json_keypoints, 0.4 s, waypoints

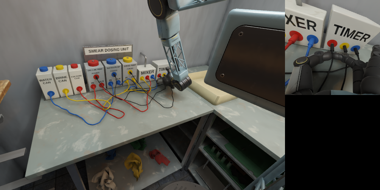R 713 -411 840, 86 -36 -36, -29 -93 23, 0, tips 0 -13 158, 30 121 160, 0 9 160, -30 120 161. Camera 119 391 1332, 59 -58 -56, -67 -74 7
{"arm": {"points": [609.5, -367.7, 883.6, 715.7, -401.8, 838.1, 709.8, -420.3, 842.8], "thumb": [0.0, -13.1, 158.2], "index": [30.3, 121.0, 160.3], "middle": [0.0, 9.4, 160.4], "ring": [-30.3, 120.2, 160.7]}}

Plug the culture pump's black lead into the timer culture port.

{"arm": {"points": [620.2, -371.5, 886.9, 726.4, -405.8, 841.6, 720.5, -424.4, 846.3], "thumb": [0.0, 1.9, 148.2], "index": [30.3, 114.1, 165.1], "middle": [0.0, -14.5, 143.3], "ring": [-30.3, 107.0, 169.7]}}
